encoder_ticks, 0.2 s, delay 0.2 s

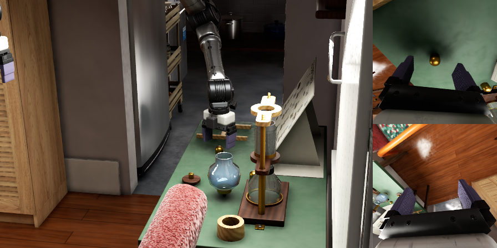R joints 65 11 -74 82 64 -97 67, 537 12 379, 0 0 -100, 0 -100 0, 94. L joints -48 5 29 100 28 -60 133, -1 435 47, 0 0 -100, 26 97 -1, 85. Torso joints 537. Base. Camera 1733 1199 845, -83 -42 -36, -44 90 -3
2787,2169,1211,2986,2775,942,2805,94,1498,2104,2376,3186,2372,1363,3558,85,537,0,0,2048

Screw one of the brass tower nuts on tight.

2787,2169,1211,2986,2775,942,2805,94,1535,2106,2368,3105,2367,1406,3536,46,537,0,0,2048
